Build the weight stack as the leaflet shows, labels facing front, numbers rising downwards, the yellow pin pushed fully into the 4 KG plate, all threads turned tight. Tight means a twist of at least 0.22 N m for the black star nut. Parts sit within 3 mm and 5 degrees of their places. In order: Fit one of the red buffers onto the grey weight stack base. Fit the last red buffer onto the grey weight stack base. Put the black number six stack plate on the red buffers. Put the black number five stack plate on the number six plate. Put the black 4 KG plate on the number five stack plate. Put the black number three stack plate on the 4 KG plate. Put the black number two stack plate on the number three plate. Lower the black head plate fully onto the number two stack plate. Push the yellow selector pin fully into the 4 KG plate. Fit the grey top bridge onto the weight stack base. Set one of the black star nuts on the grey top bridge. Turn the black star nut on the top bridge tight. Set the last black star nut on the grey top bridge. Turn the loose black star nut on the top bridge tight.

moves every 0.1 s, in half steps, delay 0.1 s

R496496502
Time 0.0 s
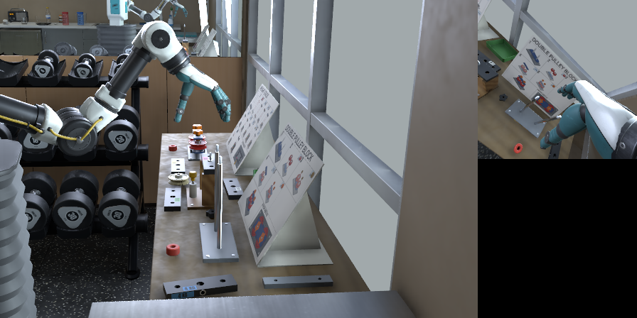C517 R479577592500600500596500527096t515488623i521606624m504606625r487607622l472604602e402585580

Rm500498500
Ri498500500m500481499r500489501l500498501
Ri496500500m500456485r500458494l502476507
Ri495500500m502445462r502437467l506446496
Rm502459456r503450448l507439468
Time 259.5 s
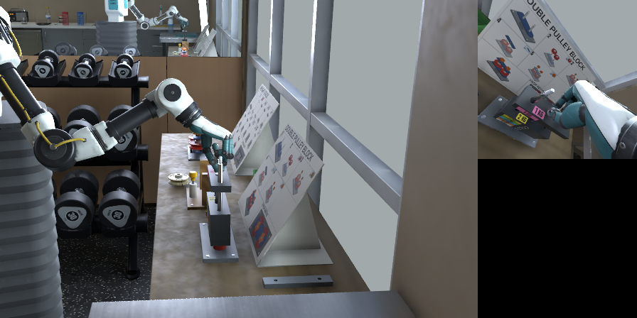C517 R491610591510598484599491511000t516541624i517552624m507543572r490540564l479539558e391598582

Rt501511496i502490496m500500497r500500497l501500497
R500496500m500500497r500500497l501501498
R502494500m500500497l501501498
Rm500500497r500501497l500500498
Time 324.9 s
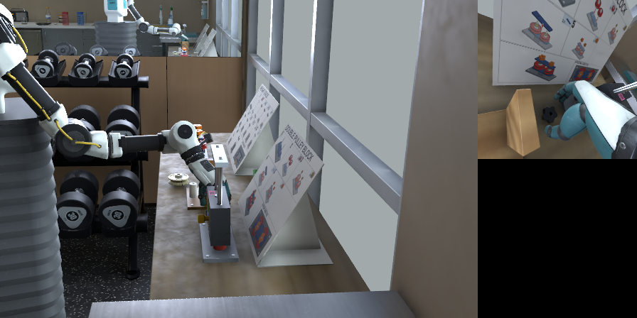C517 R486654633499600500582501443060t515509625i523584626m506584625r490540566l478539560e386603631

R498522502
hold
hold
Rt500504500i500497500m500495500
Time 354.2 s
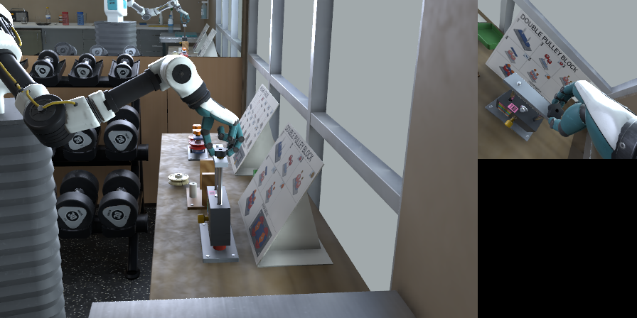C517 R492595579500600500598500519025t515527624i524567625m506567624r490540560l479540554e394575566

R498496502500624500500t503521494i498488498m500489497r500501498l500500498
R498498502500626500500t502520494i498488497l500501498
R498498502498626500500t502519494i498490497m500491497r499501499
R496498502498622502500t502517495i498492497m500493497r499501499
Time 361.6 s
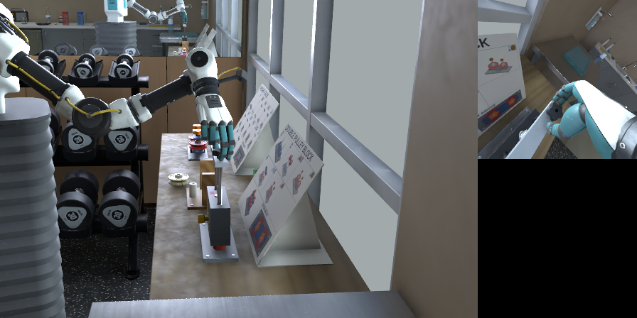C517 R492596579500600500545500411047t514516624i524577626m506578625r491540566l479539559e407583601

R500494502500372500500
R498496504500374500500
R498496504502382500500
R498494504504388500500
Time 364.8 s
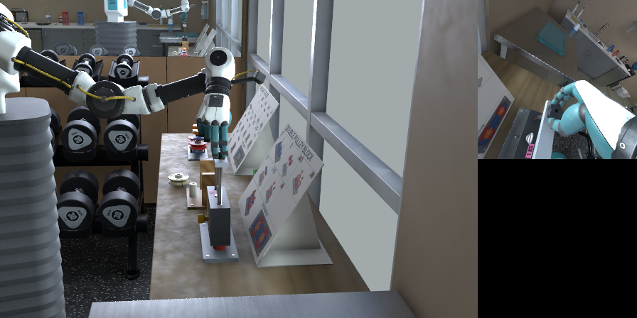C517 R492595579500600500488500401026t515525624i524566625m506567625r490543556l478542551e416571611

Rt500496500i500504500m500504500r500499500
Rt500491500i500512499m500510500r500500502l500499501
Rt500493500i499512499r500499504l501497503
Ri499508500l501498505
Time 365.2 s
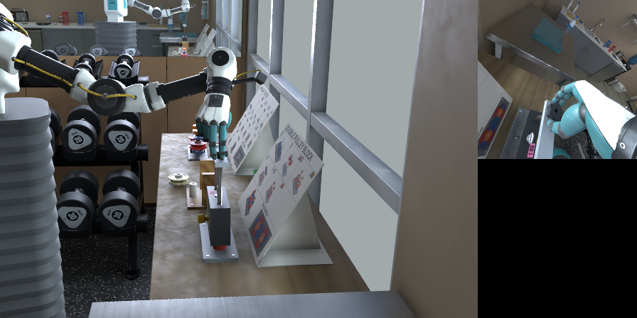C517 R491595579501600500485500401040t515519624i524574625m506574625r490541557l478541552e417569612

Ri499501500m500501500r500499506l500499503
R498496502500496500500l500500502
R498496502500470500500i500498500r500500504l500500502
R498496502500440500500
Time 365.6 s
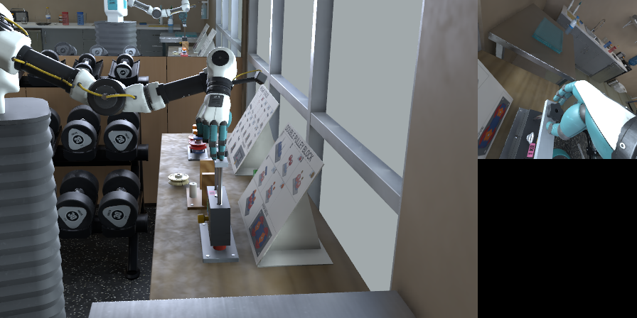C517 R492596579500600500488500401046t515516624i523578625m506577625r490540564l478539556e417570612

R496496500500410500500r500500502l501500502
R496496500500392500500
R496496498500380500500l500500502
R498496500500376500500
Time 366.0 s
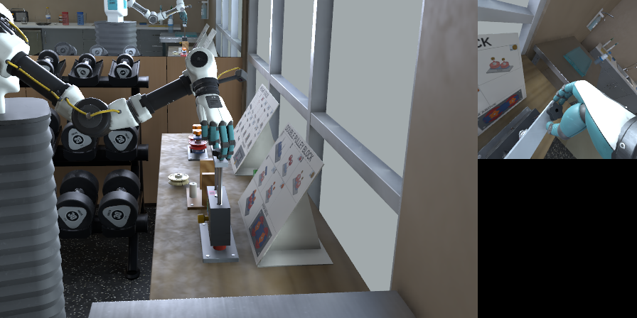C517 R492596579500600500546500411046t515516624i523577625m506577625r490540566l479539558e409582603

R500494502500374500500l500500501
R500494504500374500500
R498494504502376500500
R496496504504382500500
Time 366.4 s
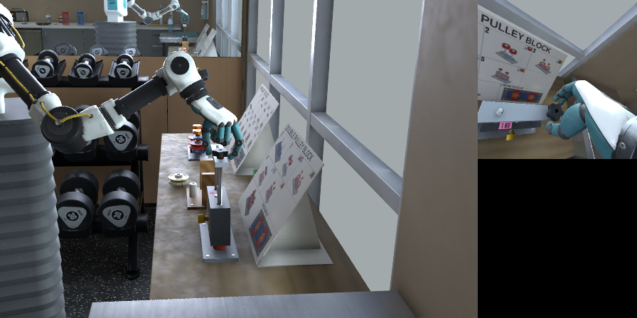C517 R492596579499600498597501475046t515516624i523577625m506577625r490540566l479539559e398584580

R498494504504390498500
R498494502504396498500
R500494502504400500500t500503500i500497500m500497500
R500494502502418500500t500506500i500494500m500494500
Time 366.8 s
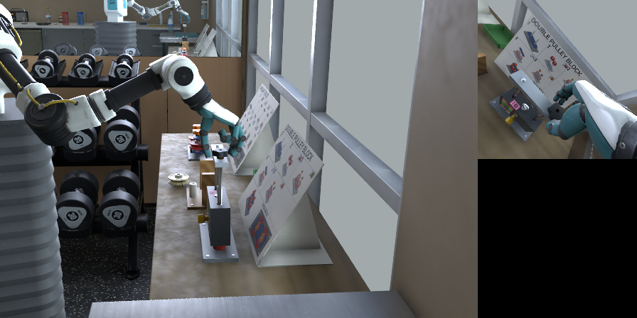C517 R492596579500600499589501545046t515516624i523577625m506577625r490540566l479539559e395574566

R500494504502444498500t500510499i500495500m500495499r500500499l500500499
R498496502502472498500t500506500i500495500m500495500r499500500l500500501
Ri500496500m500496500
R496496502500498500500t499497500i500496500m500496500l500500501
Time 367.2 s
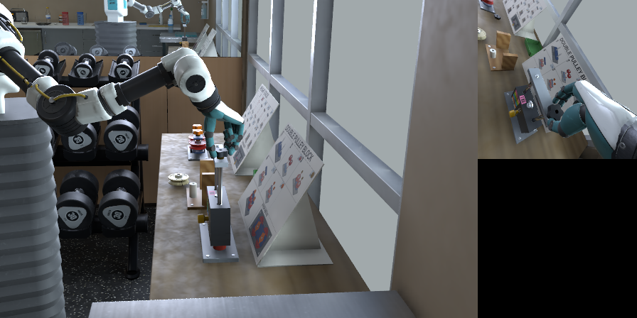C517 R492595579500600500569500573032t516523624i523571625m506571625r490540566l478539559e401569569

Rt500502500i500499500m500499500
Rt501512497i500495498m500495498r501500498l501500498
R496496500500502500500t501519495i499493498m500493497r501500497
R496496500500526500500t501512497i499496499m500495498l501501497
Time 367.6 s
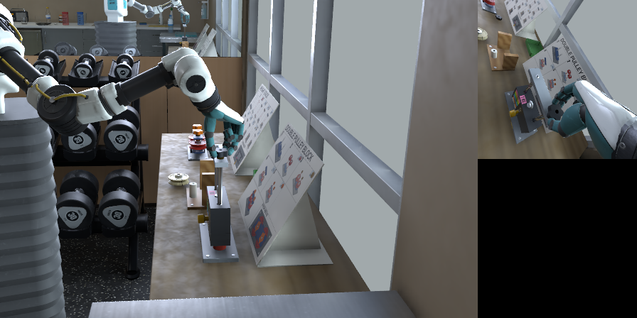C517 R492596579500600500569500573027t515525624i524567624m506568624r490540565l479539559e401569570

R498496500500556500500t501513497i499496499m500494498r500500497l501500497
R498496502500582500500t501516496i499493499m500493498r500500497
R498496502500594500500t502518495i499492498r500500497l500500498
R498496502500602500500t502519495m500492498r500500497l500500498
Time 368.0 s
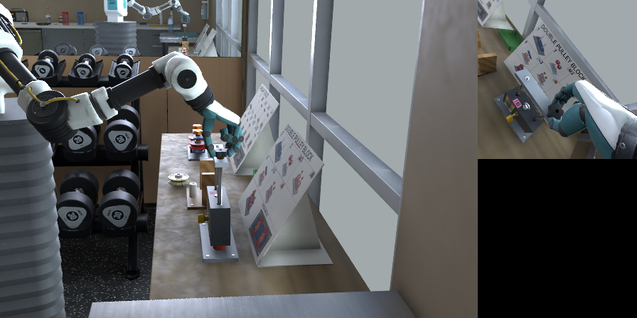C517 R492596579500600500591500542026t515526624i524567625m506567624r491540562l479539556e396572566

R498496502500610500500t502520494i499491497m500490497r500500497l500500498
R498496502500618500500t502524493i498487497m500487496l500501498
R498496502498622500500r499501498l500501498
R498496502498622500500t502522493i498488497m500489496
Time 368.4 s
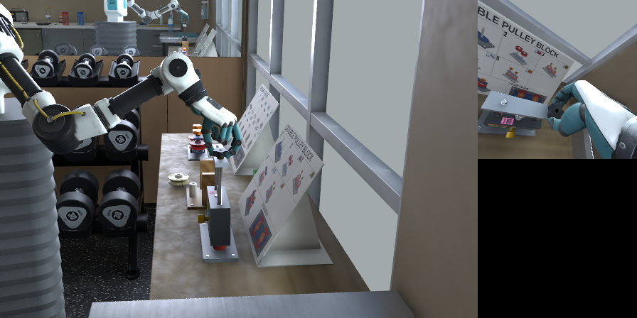C517 R492596579500600501596500471024t515527624i524566625m506567625r491540559l479540553e395582574

R496498502498622502500t502520494i498491497m500491497r500501498l500501498
R496498502500620502500t502516496i498493498m500493498r500501499
R496498502500622502500t502514496i499494498m500494498l500501499
R496498502500612502500t502512497i499494499m500495498r500502499
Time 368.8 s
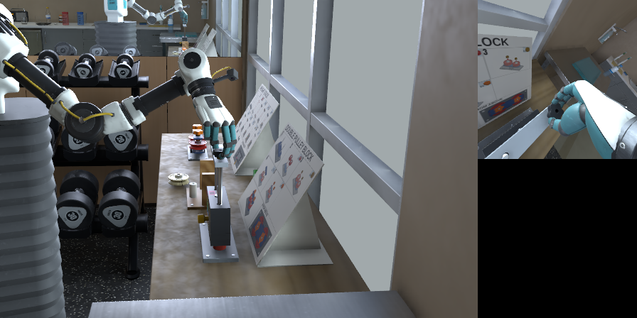C517 R492596579501600501546500411025t515526624i524566625m506567625r490541557l478541551e406584598

R496498502498598502500t502511497i499495499
R496496504498570502500t501506499i499497499m500497499r500501500
R496496504500538502500t500501500i500499500m500499500r500499501
Rt500498500i500502500m500501500
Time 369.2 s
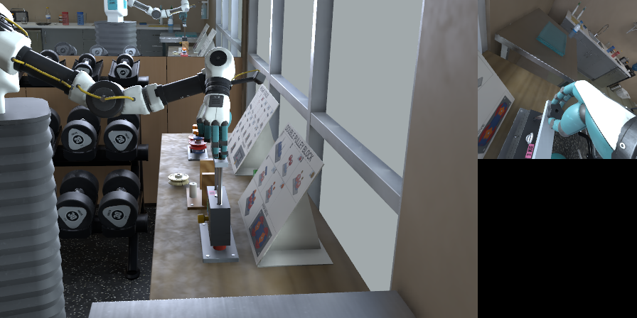C517 R492596579500600499489499401026t515526624i524567625m506567625r490543556l478542551e416571611

Rt500496500i500504500m500503500r500499500
R494498502500500500500t501491500i500509500m500509500r500499502l500499501
Ri499511500m500510500r500499504l500498504
Ri499508500m500507500l500499503
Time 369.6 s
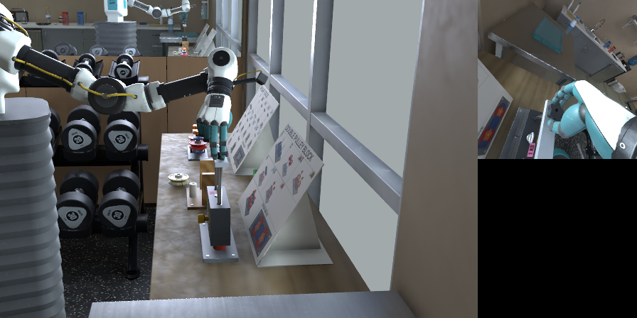C517 R492596579500600500486500401039t515519624i524573625m506574625r491541558l478541552e418569612

Ri499502500m500502500r499501505l501499505
R498494500500498500500i500499500r499501504
R498494500500474500500l501499504
R498494502500442498500r500500502l500500502
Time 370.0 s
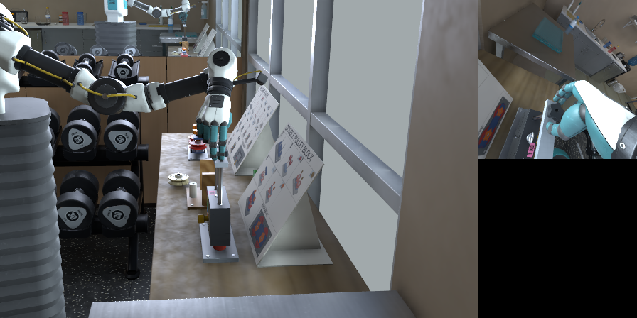C517 R492596579500600500487500401047t515516624i524578625m506578625r490541563l479539557e417569612

R496496500500410498500l500500502
R496496500500392500500r500499501
R496496500500378500500r500499501
R498496502500372500500
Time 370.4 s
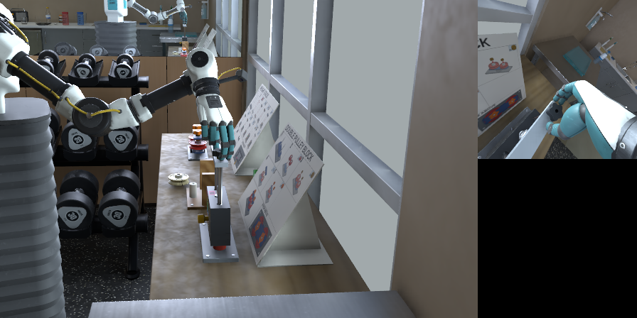C517 R492596579500600500545500411047t515516624i524577625m506578625r490541565l479539559e409581603

R498496502500370500500
R498494502500372500500
R498494504502376500500
R498494504504384500500
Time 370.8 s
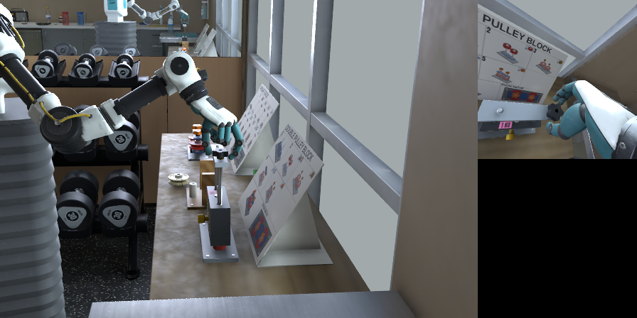C517 R492596578499600498597500476047t515516624i524577625m506578625r490540566l479539559e398584580

R498496504504390500500
R498496502504396498500
R500494502502400498500
R500494502502414498500t500512500i500488500m500488500
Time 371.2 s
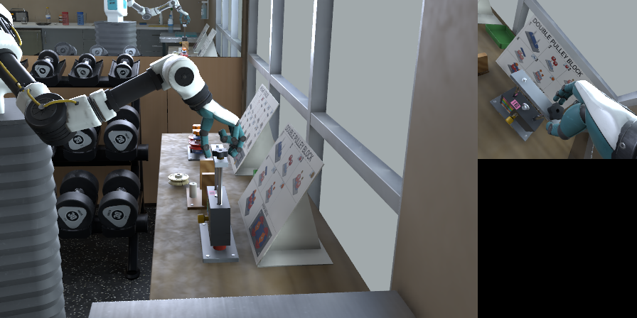C517 R492596579500600499589501546047t515516624i524577625m506578625r490540566l479539559e395574566

R498494502502438500500t500505500i500498500m500498500
R498496502502464500500t501514498i499493499m500494498r500500498l500500498
R496496502502484500500t500503500i500495500m500495500r500500501l501500500
Rt500498500i500495500m500496500r500500501l500500501
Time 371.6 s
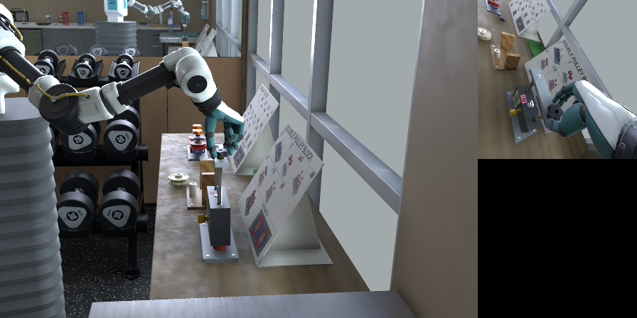C517 R492596579500600500565500576031t516524624i523570625m506571624r490540565l478539559e402569570

Ri500497500m500497501
Rt501509498i499497499m500497499r500500499l500500499
Rt501521495i499492498m500492497r500500497l501500497
R496496500498518500500t503531490i498487496m499487494
R498496500498548500500t502521494i499491497m499491496r500500497l501501497
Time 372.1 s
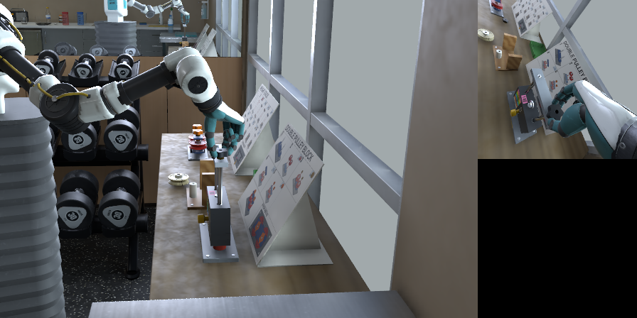C517 R492596579500600500564500576027t515525624i523566625m506568625r490540565l479539558e402569571

R498496502500576500500t502518495m500492497r500500497
R498496502500590500500t501514496i499493498m501494498l500500498
R498496502500598500500t501513497m501495499r500500497l500500498
R498496502500608498500t501514496m500494498l500500498
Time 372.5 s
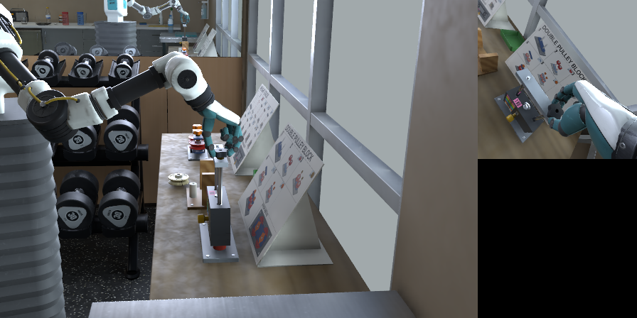C517 R492596579500600500590500544025t515527624i524566625m506567624r490540561l479540555e395573566

R498496502500616498500t501516496i498492498m500493498r500501497l500501498
R498496502500622500500t502517495i498491497r500501497l500501498
R498496502500624500500t502516495l500501498
R498498502500626502500i498491498r500501498
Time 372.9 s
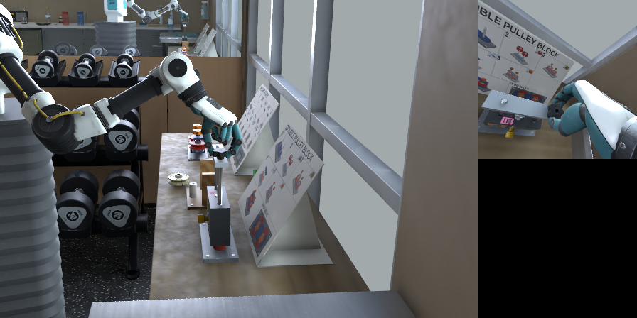C517 R492596579500600500596500472025t515527624i524567625m506567625r490541558l478541553e396583577

R496496502498624502500t502515496l500501499
R496496502498622502500
R496496502498616502500i499492498m500494498r500502499
R496496502500604502500
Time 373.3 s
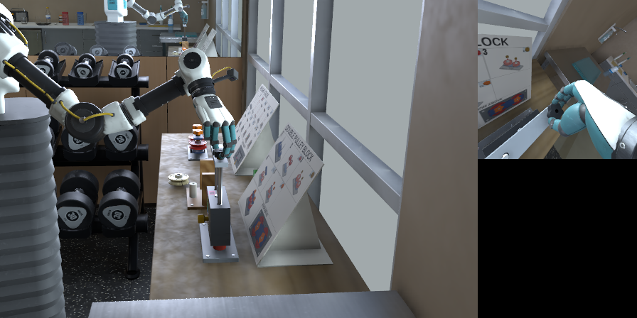C517 R492596579501600500545500411025t515526624i524566625m506567625r490542556l478542551e407583601

R494496502500586502500t501512497i499494498m500496498r500501500
R494496502500554500500t501504499i499498499m500498499r500499500
R494496502500526500500t500499500i500501500m500501500
Rt500497500i500503500m500503500r500499500
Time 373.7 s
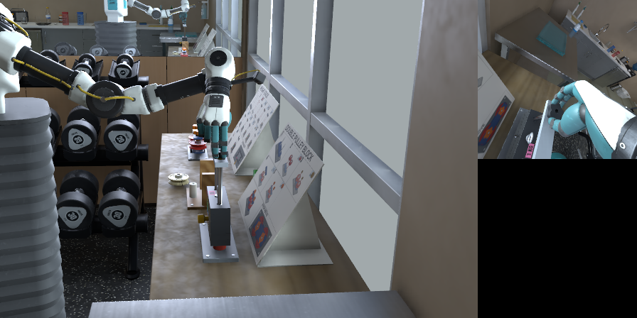C517 R492596579500600500489500401026t515526624i524567625m506567625r490543556l478542551e417570611

Rt500495500i500505500m500505500
R496496502t500491500i499510500m500509500r500500503l500500502
Rt500493500i499510500r500499504l501498505
Ri500505500r500498507l500499503
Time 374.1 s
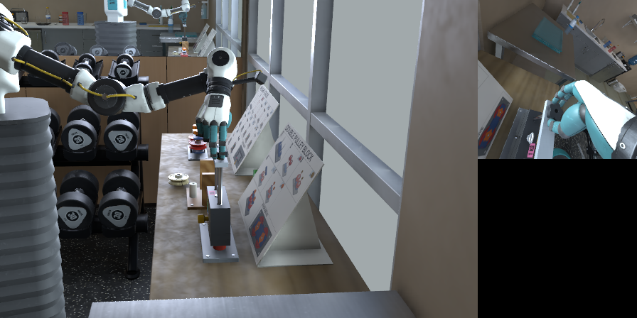C517 R492596579500600500486500401037t515521624i524573625m506573625r490542557l478542551e417569612

Rl501498505
R498496502500486500500r500500504
R496496502500458500500t500500501m500500501r500500502
R496498502500426500500r500500502l500500502
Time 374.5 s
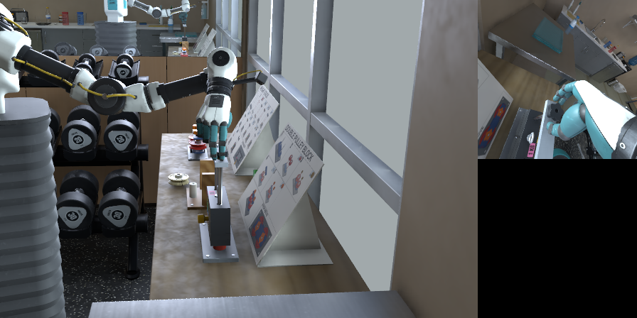C517 R492596579500600500488500401046t515516624i524578625m506577625r490540564l479539557e417570612

R496496500500402500500
R498496500500386500500
R498494500500376500500
R498496502500370500500
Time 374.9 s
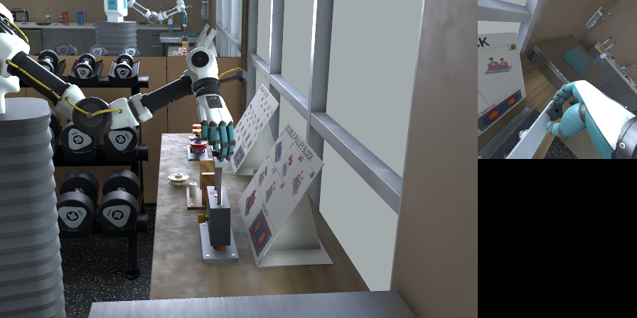C517 R492596579500600500545500410046t515516625i524578625m506577626r490540565l479539559e408583601

R498496502500372498500
R498496504502374500500
R496494504502382500500
R498494504502388500500
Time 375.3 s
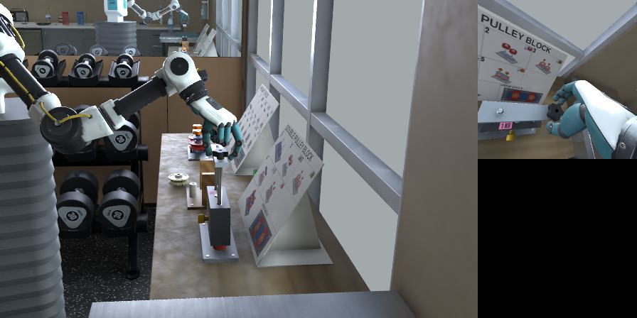C517 R492596579499600499597500475046t515516625i524578625m506577626r490540565l479539559e397583577

R498494502504394500500
R500494502504398500500
R500494500504406500500t500506500i500495501m500494500
R500496502502426498500t500511500i500489501m500488500
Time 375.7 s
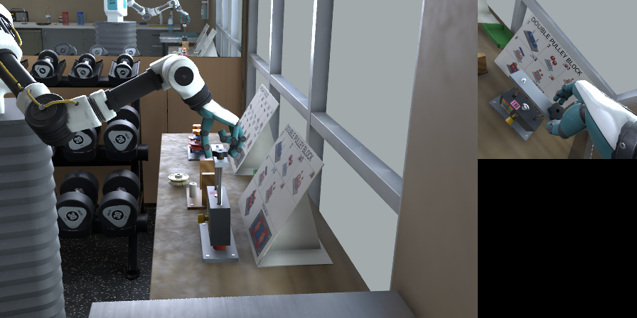C517 R492596579499600499589501545046t515516625i524578625m506577626r490540565l479539559e396573566

R498496502502450498500t500502499i500498500m500498499
Rt501511498i499495499m500495499r500500499l500500499
R496494502500492500500t502520495i499491498m500491497r500500497l500500497
R496496502500498500500t503530490i498485496m500485495l501500497
